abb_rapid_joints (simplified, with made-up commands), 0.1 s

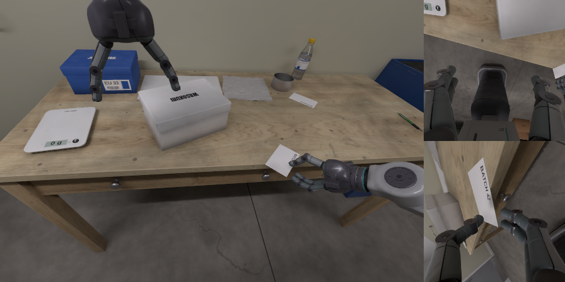R joints 85 126 -102 132 -54 19 -53, 428 -423 17, 69 32 -64, -61 -22 -76, 29, tips 0 -28 146, 12 18 147, -12 18 147. L joints 153 9 -113 84 140 -87 153, 565 -10 277, 0 0 -100, 0 -100 0, 126, tips 0 75 145, 12 -74 147, -12 -74 147. Torso joints 165. Camera 207 -32 469, 65 -27 -71, -32 -95 7
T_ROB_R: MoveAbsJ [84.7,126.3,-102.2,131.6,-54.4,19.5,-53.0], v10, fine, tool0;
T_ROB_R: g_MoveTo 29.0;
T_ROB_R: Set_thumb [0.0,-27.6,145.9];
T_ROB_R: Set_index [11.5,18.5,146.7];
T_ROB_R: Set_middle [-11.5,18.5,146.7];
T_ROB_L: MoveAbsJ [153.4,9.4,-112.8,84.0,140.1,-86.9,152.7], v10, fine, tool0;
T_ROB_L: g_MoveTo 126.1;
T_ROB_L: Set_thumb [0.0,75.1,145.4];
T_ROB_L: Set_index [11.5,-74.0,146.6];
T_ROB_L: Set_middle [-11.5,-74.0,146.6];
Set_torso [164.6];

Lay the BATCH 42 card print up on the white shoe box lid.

T_ROB_R: MoveAbsJ [99.1,128.6,-117.2,130.4,-49.4,20.2,-67.4], v600, fine, tool0;
T_ROB_R: g_MoveTo 21.7;
T_ROB_R: Set_thumb [0.0,-25.6,144.9];
T_ROB_R: Set_index [11.5,16.1,146.7];
T_ROB_R: Set_middle [-11.5,16.1,146.7];
